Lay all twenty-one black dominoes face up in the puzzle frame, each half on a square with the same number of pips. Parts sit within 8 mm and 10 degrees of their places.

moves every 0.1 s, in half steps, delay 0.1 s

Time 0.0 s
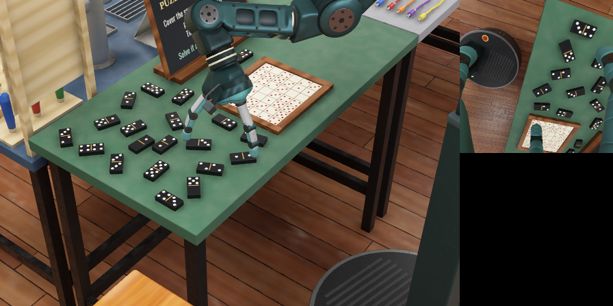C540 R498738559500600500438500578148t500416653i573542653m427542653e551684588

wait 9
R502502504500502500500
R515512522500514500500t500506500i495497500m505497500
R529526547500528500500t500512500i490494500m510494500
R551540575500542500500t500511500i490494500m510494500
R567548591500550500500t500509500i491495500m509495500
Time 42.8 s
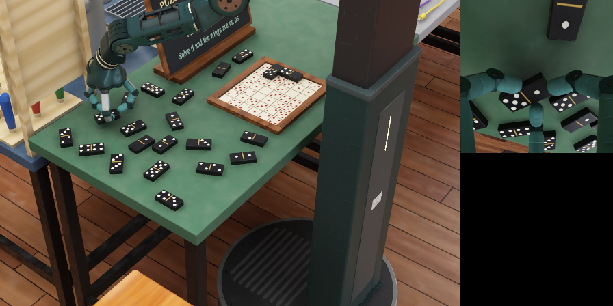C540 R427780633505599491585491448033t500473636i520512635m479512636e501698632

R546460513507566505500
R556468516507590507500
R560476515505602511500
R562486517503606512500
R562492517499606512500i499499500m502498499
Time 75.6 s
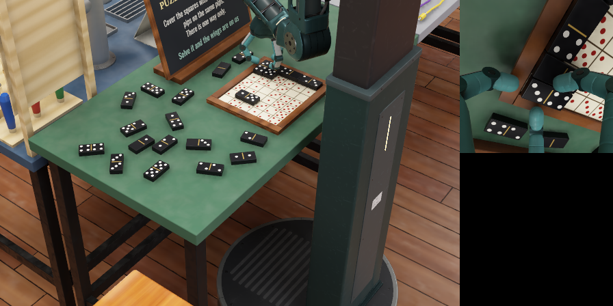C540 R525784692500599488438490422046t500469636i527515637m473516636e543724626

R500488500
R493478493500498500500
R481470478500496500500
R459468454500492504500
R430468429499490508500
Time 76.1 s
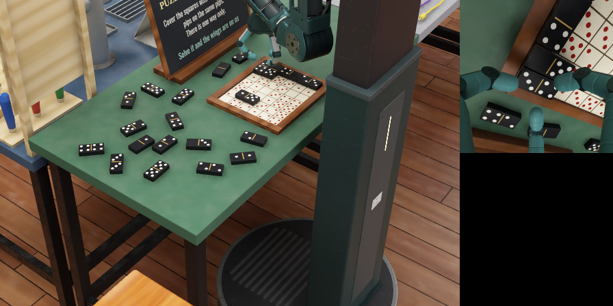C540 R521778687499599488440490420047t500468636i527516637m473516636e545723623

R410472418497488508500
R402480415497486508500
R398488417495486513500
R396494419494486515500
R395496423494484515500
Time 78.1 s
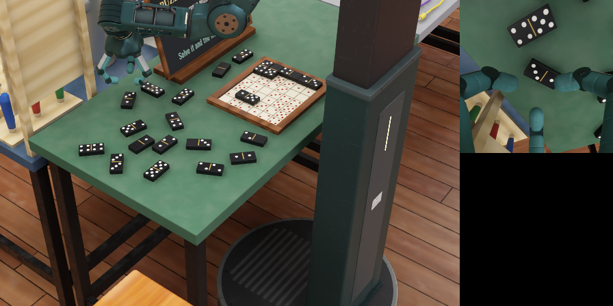C540 R434774658500600500490500400047t500468636i527516637m473516636e498713636

R500536500
R502552500
R502552500
R500540500
R500524500
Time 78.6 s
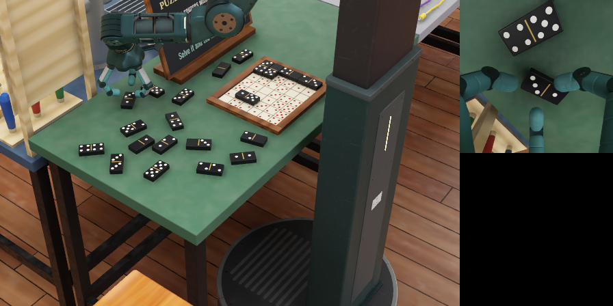C540 R434785657500600500490500400047t500468636i527516637m473516636e496713636

R500510500
hold
R500500500
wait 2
Rt500504500i495497500m505497500
Rt500510500i490494500m510494500
Rt500510500i489494500m510494500
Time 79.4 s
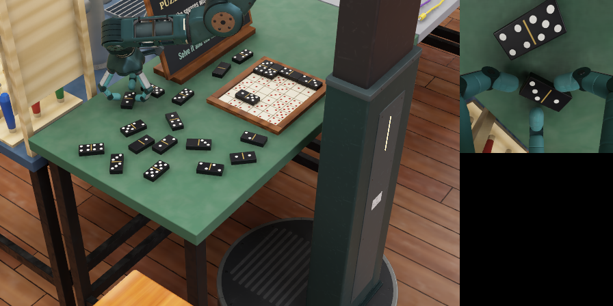C540 R434786657500600500490500400041t500471636i525514637m475514637e496712636

Rt500511500i490494499m510494500
Rt500497500i497498498m502499498
Rt500497499i496498496m504498496
R500498500
R500486500t500499499
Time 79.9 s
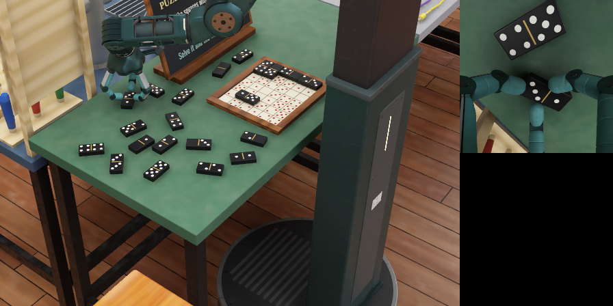C540 R434786657500600500490500400033t500475636i521512638m478513638e496713636

R502476500
R502466500
R500462500
R500462500
R500472500
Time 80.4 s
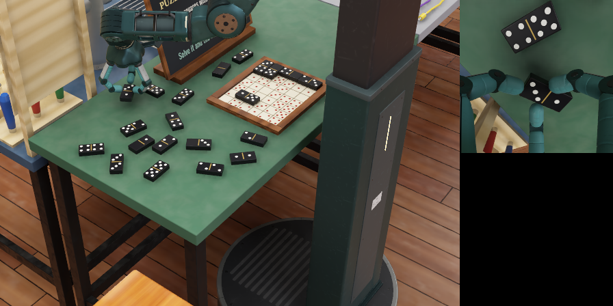C540 R434778657499600500490500400034t500475635i522513638m478513637e498714636

R500486500
hold
hold
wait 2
B493500500
B479500500
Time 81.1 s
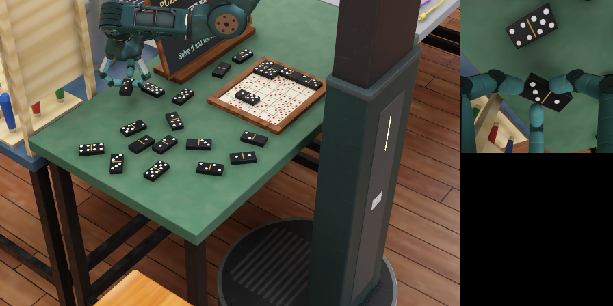C540 R434776657500600500490500400034t500475635i522513638m478513637e499714635

B464500500
B452500500
B445500500
B443500499
B448500499
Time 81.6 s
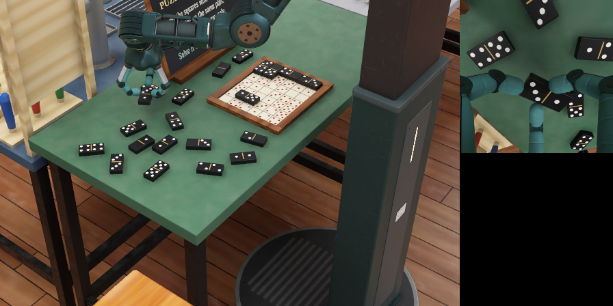C540 R452775643500600500490500400034t500475635i522513638m478513637e518714620

B457500499
B470500500
B485500500
hold
hold
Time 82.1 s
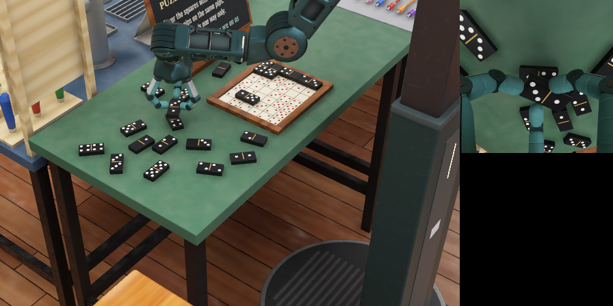C540 R466775633499600501490501401034t500475635i522513638m478513637e529714611

hold
hold
hold
hold
R523490503500506502500
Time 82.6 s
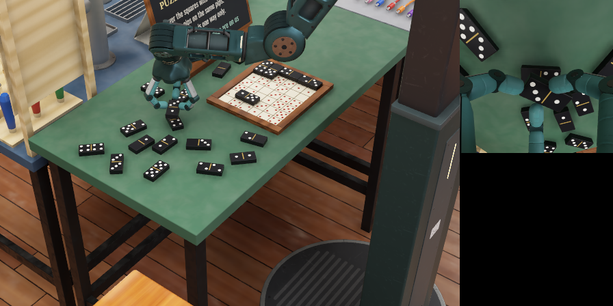C540 R465775633500600500490500401034t500475635i522513638m478513637e529714611

R548482511500514502500
R579484519502524502500
R603488523502528504500
R615494521502530504500
R613498523500530504500
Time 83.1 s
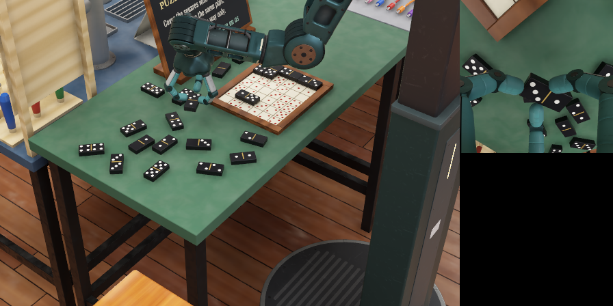C540 R483772638497600502472501404034t500475635i522513638m478513637e548721612

R612502526500530504500
R610506526502530502500
R607514524502530502500
R601522523500530504500
R572530516500522504500
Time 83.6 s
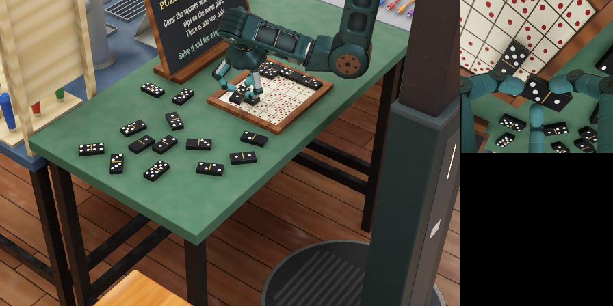C540 R513774645493600504446500416034t500475635i522513638m478513637e572724608

R537530508500514502500
R513520505
R502508502502502498500
hold
hold
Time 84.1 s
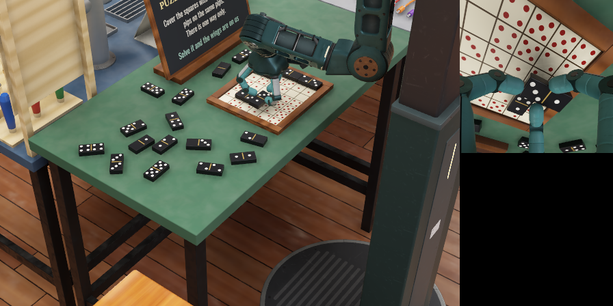C540 R520779646493600505439500421034t500475635i522513638m478513637e576724607

hold
hold
hold
R498504500
R500508498498502498500
